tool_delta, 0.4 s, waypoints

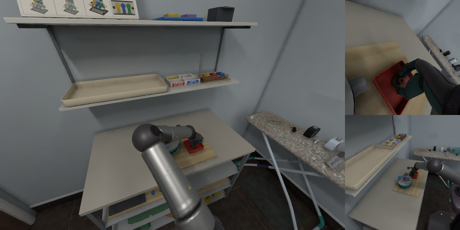R 160 702 639, 0 100 0, 68 0 74, 30, tips 15 24 124, 23 69 126, 6 70 125, -10 41 65, -22 39 59. Base. Camera 740, 0 57 82, 100 0 0

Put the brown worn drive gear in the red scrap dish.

R500500481500500500501t500500500i500500500m500501500r500500500l500500500 B499500500
